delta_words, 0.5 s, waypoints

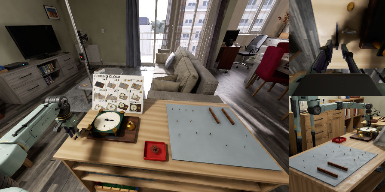R -431 567 423, 0 100 0, 99 0 -12, 26. Base. Camera 603, 0 56 83, 100 0 0

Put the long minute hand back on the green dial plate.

R down 15 tipaway 0 B500500500
